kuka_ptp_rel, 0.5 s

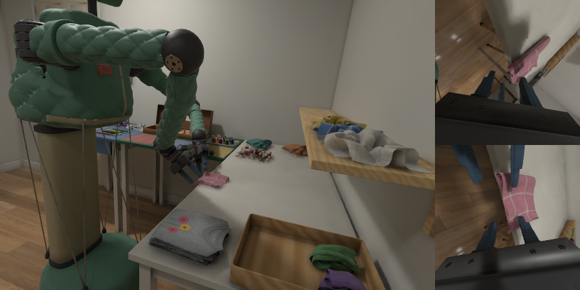R joints 93 3 -143 124 -164 79 61, 549 62 793, 71 16 -68, 69 -5 72, 47. L joints 27 62 -67 127 -141 29 118, 549 151 799, 41 -66 -63, 57 -36 74, 52. Torso joints 748. Base. Camera 931 -849 1213, -29 92 -25, 94 32 8

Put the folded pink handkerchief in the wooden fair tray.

R: PTP_REL {A1 0.64, A2 0.66, A3 -0.24, A4 -3.14, A5 0.08, A6 -3.92, A7 -1.15}
R: GRIP(32.6)
L: PTP_REL {A1 2.22, A2 -3.00, A3 -0.50, A4 -3.63, A5 2.98, A6 0.12, A7 -2.59}
L: GRIP(40.2)
SET_torso({t1 4.0})
